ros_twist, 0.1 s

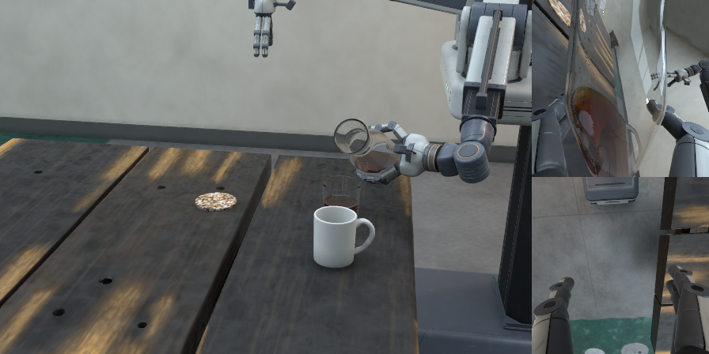R 650 61 1049, 0 0 -100, 0 100 0, 126, tips 0 -75 146, 12 74 147, -12 74 147. L 339 485 912, 86 -50 -13, -15 -48 86, 86, tips 0 47 145, 12 -55 146, -12 -57 146. Camera 313 2033 1466, 15 -91 -38, -99 -17 0

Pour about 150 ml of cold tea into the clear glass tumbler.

right_twist: {linear: {x: 0.000, y: 0.000, z: 0.000}, angular: {x: 0.00, y: 0.00, z: 0.00}}
right_gripper: {position: 0.126}
right_thumb: {thumb_x: 0.000, thumb_y: 0.000, thumb_z: 0.000}
right_index: {index_x: 0.000, index_y: 0.000, index_z: 0.000}
right_middle: {middle_x: 0.000, middle_y: 0.000, middle_z: 0.000}
left_twist: {linear: {x: -0.048, y: 0.072, z: 0.025}, angular: {x: 0.43, y: -0.16, z: 0.10}}
left_gripper: {position: 0.072}
left_thumb: {thumb_x: 0.000, thumb_y: 0.000, thumb_z: 0.000}
left_index: {index_x: 0.000, index_y: 0.000, index_z: 0.000}
left_middle: {middle_x: 0.000, middle_y: 0.000, middle_z: 0.000}
